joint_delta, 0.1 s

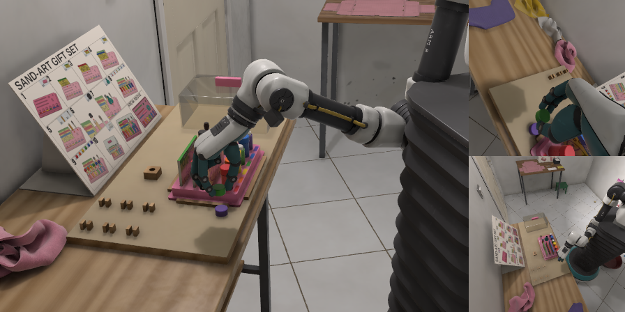R joints 8 -3 110 -2 -80 -2, 471 -212 939, 1 0 -100, 100 2 1, 19, tips 15 29 124, 24 62 126, 7 63 126, -10 41 57, -22 41 52. Torso joints 452. Base. Camera 664 750 1541, -20 -85 -48, -97 26 -5

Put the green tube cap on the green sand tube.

R490507533442473586485t502514496i499493498m500494498r500501499l500501499 B500500500
